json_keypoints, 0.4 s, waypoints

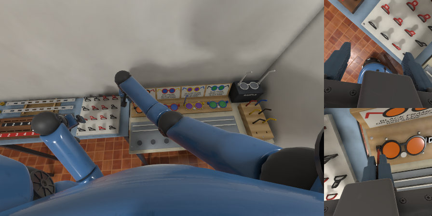R 560 145 106, 9 0 -100, 0 -100 0, 8. L 369 399 211, 32 20 -93, 53 -85 0, 94. Base. Camera 95 -4 856, 47 -3 -88, -6 -100 0
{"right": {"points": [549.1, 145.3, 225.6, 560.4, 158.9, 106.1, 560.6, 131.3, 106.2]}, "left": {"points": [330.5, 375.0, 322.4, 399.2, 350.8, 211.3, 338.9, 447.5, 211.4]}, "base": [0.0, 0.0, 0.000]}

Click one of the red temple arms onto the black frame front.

{"right": {"points": [549.1, 145.3, 221.2, 560.4, 155.1, 101.7, 560.5, 135.1, 101.8]}, "left": {"points": [330.6, 374.9, 322.4, 399.3, 350.6, 211.3, 339.0, 447.4, 211.4]}, "base": [-0.1, 0.1, 0.000]}
